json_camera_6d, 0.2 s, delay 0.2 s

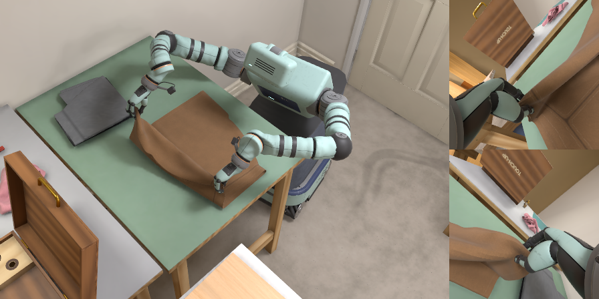R -318 -126 1693, -16 71 69, -78 33 -53, 0, tips 15 35 103, 18 49 106, 1 46 105. L -15 134 1585, -15 71 69, 75 -37 55, 0, tips 15 -34 103, 19 -46 107, 3 -38 104. Base. Camera 1392, 1 -63 -78
{"right": {"position": [-0.318, -0.126, 1.693], "rotation": [0.603, 0.622, -0.499, -0.781, 0.334, -0.529], "gripper": 0.000, "thumb": [0.015, 0.035, 0.103], "index": [0.018, 0.049, 0.106], "middle": [0.001, 0.046, 0.105]}, "left": {"position": [-0.015, 0.134, 1.585], "rotation": [-0.649, -0.597, 0.472, 0.745, -0.372, 0.553], "gripper": 0.000, "thumb": [0.015, -0.034, 0.103], "index": [0.019, -0.046, 0.107], "middle": [0.003, -0.038, 0.104]}, "base": [0.000, 0.000, 0.000]}

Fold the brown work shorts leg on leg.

{"right": {"position": [-0.317, -0.126, 1.693], "rotation": [0.603, 0.625, -0.496, -0.780, 0.331, -0.532], "gripper": 0.000, "thumb": [0.018, 0.067, 0.082], "index": [0.015, 0.020, 0.090], "middle": [0.004, 0.033, 0.098]}, "left": {"position": [-0.013, 0.135, 1.584], "rotation": [-0.649, -0.598, 0.471, 0.744, -0.370, 0.556], "gripper": 0.000, "thumb": [0.019, -0.069, 0.081], "index": [0.014, -0.015, 0.088], "middle": [0.005, -0.028, 0.098]}, "base": [-0.051, 0.072, -0.080]}
